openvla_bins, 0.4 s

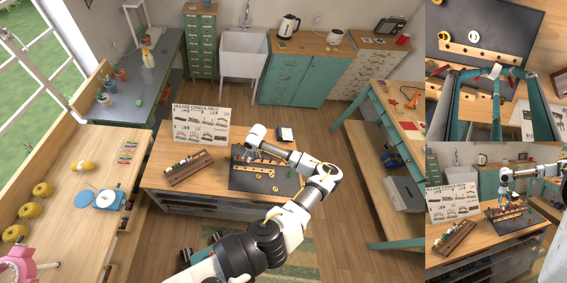R 236 116 1196, 0 56 83, -90 -36 23, 17, tips 0 -20 200, 11 7 199, -10 7 199. Base. Camera 1174, 0 -56 -83

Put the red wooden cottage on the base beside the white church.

51 115 136 129 145 152 3 128 128 128 128 128 128 128 128 128 128 128 128
